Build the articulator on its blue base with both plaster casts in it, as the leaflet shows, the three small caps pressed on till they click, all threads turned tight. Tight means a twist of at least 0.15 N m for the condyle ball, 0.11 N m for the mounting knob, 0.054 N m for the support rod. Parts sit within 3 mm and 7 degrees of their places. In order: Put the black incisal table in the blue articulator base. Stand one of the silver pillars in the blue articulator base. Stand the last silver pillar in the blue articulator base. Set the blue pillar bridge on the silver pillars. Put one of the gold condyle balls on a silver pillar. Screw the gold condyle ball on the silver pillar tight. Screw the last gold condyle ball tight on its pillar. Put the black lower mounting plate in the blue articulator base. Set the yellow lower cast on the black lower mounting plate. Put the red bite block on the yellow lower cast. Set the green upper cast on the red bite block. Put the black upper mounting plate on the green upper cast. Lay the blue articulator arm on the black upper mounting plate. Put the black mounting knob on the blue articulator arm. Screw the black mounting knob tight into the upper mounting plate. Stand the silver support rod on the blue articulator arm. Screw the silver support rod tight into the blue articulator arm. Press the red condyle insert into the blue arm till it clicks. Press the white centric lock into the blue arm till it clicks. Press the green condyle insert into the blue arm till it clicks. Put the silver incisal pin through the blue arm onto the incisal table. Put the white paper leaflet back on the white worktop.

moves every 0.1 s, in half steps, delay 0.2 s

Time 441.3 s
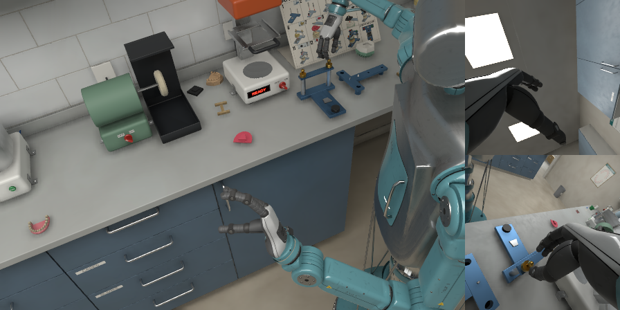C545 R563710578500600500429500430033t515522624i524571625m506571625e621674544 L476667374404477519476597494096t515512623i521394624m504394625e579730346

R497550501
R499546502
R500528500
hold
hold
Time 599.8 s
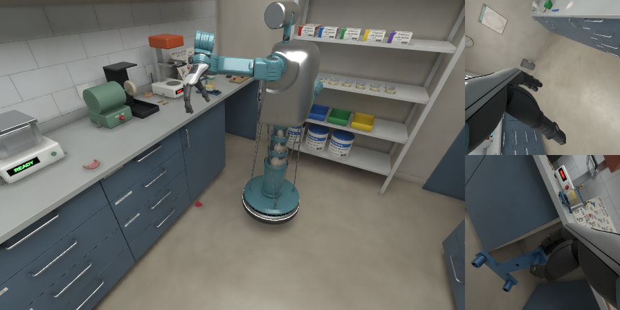C536 R561680699490596528401487510024t515526624i524565625m506565625e643632639 L472586451524597497548490587096t515512623i521394624m504394625e471564535

L517510508516502495500
L505502504506502498500
hold
hold
hold
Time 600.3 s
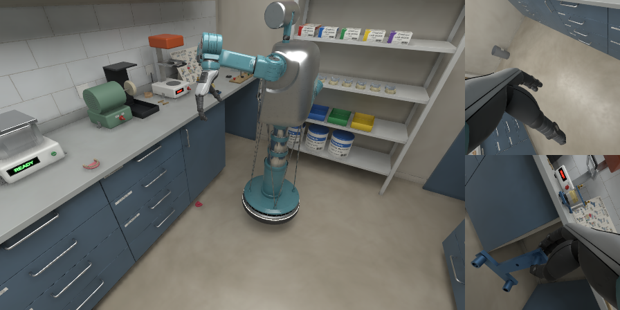C536 R561680699490596528401487510024t515526624i524565625m506565625e643632638 L480589454530594515550471582096t515512623i521394624m504394625e472558532

hold
Li501500500m501500500
Li502500500
Li502500500m502500500
Rt501528490
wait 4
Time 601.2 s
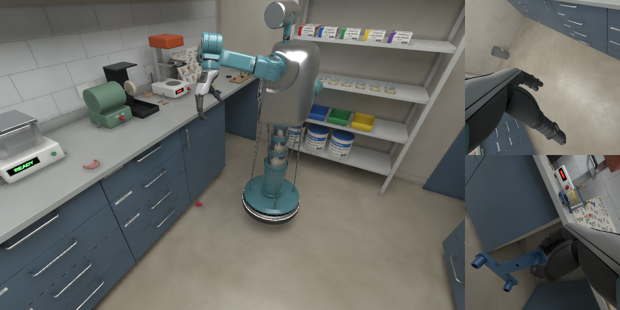C536 R561680699490596528401487510024t514526624i524565625m506566625e643632638 L479589454529594515550471582096t515512623i523394624m506394625e472558532

B501499497
B503498491
L500500500 B504497483
B505495475
B507494468
B509493461
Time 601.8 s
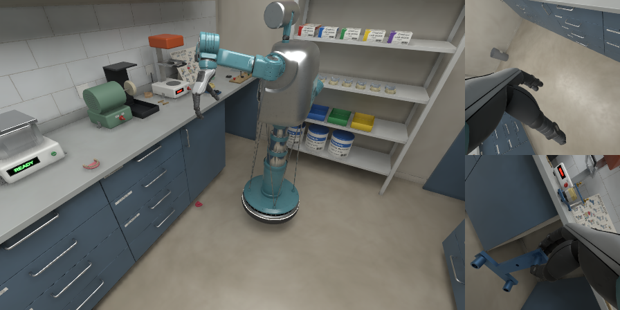C536 R565680702491596528402487514024t514526624i524565625m506566625e645632637 L474589460530594514553471580096t515512623i523394624m506394625e469558539

B510491454
B511490448
B512489443
B513488438
B515487433
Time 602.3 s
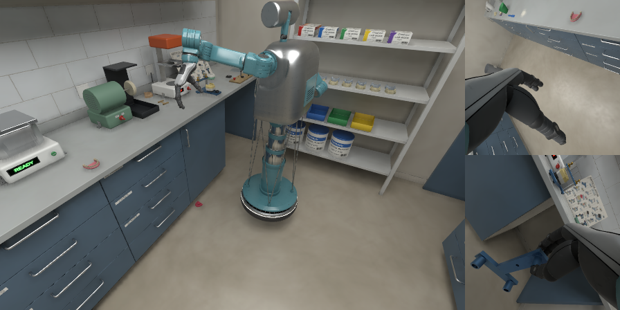C536 R583680709496596529406487531024t514526624i524565625m506566625e651632632 L451589487532594509566471570096t515512623i523394624m506394625e460558568

B516486429
B516485426
B516485423
B516485421
B516484420
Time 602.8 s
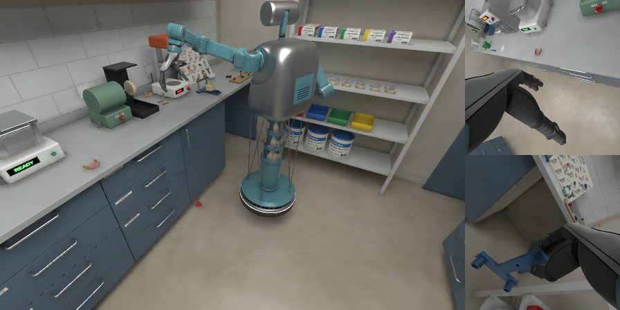C536 R614680715504596529418487555024t514526624i524565625m506566625e658632621 L427589537533594499582471549096t515512623i523394624m506394625e457558614

B517484420
Rt503529490 B517484420
B517485421
B516485423
B516485426
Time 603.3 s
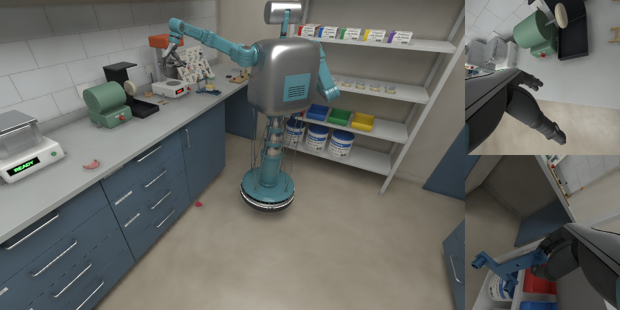C536 R650680710513596526439487578024t514526624i524565625m506566625e663632608 L416589600532594489593471521096t515512623i523394624m506394625e469558663

B515486429
B514487432
B514488437
B513489442
B511490448
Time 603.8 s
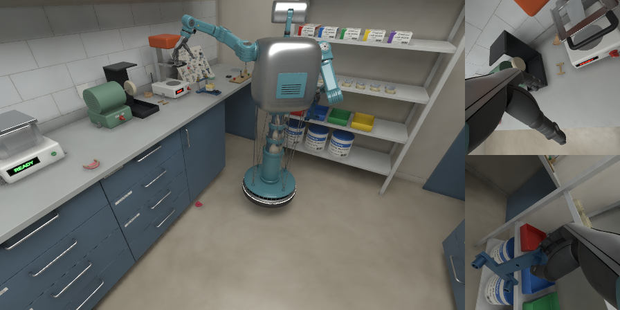C536 R679680697520596522463487592024t515526624i524565625m506566625e663632596 L424589656527594481596471494096t515512623i523394624m506394625e491558701

B510491454
B509492460
B507494467
B505495474
B504497482
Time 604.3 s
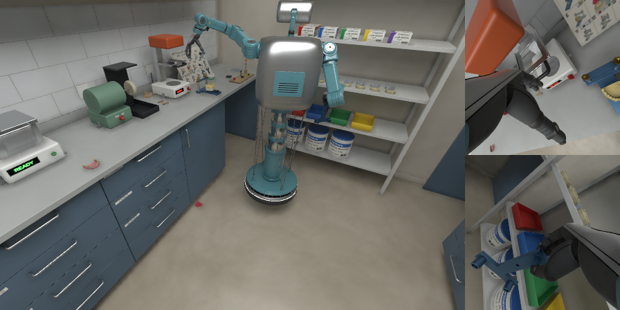C536 R696680684523596518481487597024t515526624i524565625m506566625e661632588 L437589691523594476593471477096t515512623i523394624m506394625e510558722

B502498490
B502501496
B506506495
B513515489
B521524483
